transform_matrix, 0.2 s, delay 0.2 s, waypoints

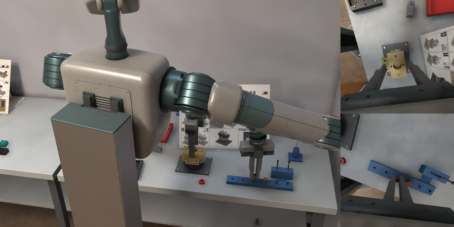R 436 -352 897, 1 0 -100, 45 -89 0, 12. L 462 -74 946, 0 0 -100, 98 20 0, 76. Base. Camera -896 -624 2019, 77 37 -52, 41 -91 -4
right matrix: 0.894 0.447 0.005 0.436 0.447 -0.894 0.004 -0.352 0.006 -0.001 -1.000 0.897; gripper: 0.012
left matrix: -0.200 0.980 0.004 0.462 0.980 0.200 0.003 -0.074 0.002 0.004 -1.000 0.946; gripper: 0.076
base: 0.000 0.000 0.000

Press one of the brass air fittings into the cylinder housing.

right matrix: 0.892 0.452 0.001 0.436 0.452 -0.892 0.003 -0.336 0.003 -0.003 -1.000 0.937; gripper: 0.000
left matrix: -0.200 0.980 0.004 0.463 0.980 0.200 0.003 -0.037 0.002 0.005 -1.000 0.967
